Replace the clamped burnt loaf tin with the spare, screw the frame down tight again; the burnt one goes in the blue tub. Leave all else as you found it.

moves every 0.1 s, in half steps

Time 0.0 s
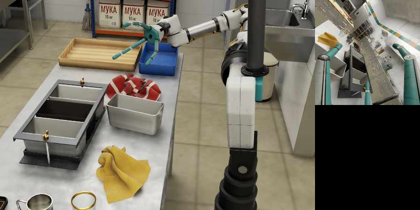C531 R481662622443507418423462551175t500404700i583548700m417548700e613646689

R501498497
R502492496
R502478496e503472498
R505460497501500502500e503452498
R505442497e503434498
R505428497e503430498
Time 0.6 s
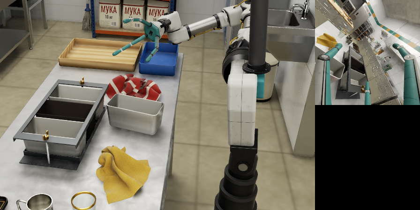C531 R481656622443507418423462551175t500404700i583548700m417548700e613640689

R502432496e502436499
R500440496e500444500
R500446496e500450500
R499450498e500454500
R499454498e500456500
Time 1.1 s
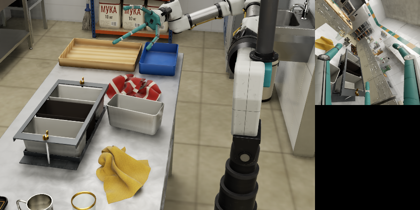C531 R482644622443507418423461551175t500404700i583548700m417548700e613628689

R501458497e500458500
R501458497e500456500
R501458497e498454501
R499466498e497454502
Re496466500
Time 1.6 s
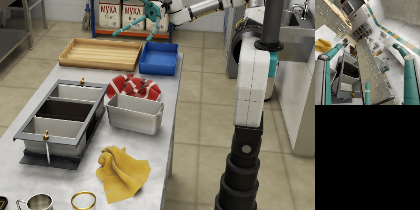C531 R481636622443507418423461551175t500404700i583548700m417548700e613619689

hold
R500498496499500498500
hold
hold
hold
